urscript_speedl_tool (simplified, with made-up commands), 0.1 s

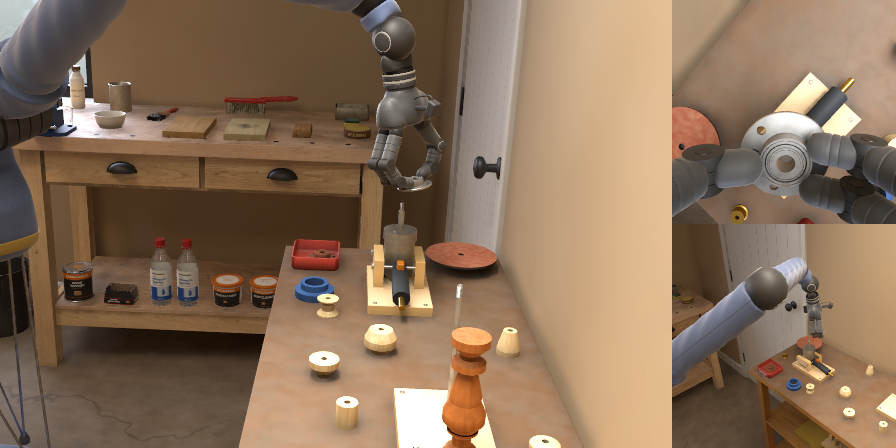R 158 409 1455, 19 98 -3, -78 13 -61, 25, tips 0 -25 159, 15 24 160, -15 21 160. Base. Camera 1504, 1 32 95, 100 -4 0

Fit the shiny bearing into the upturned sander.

speedl(in_tool([-0.144, -0.051, 0.053, -0.29, -0.35, -0.15]), a=5)
rq_move(237)
set_thumb([0.000, 0.000, 0.000])
set_index([0.000, 0.000, 0.000])
set_middle([0.000, 0.000, 0.000])
set_base([0.000, 0.000, 0.00])
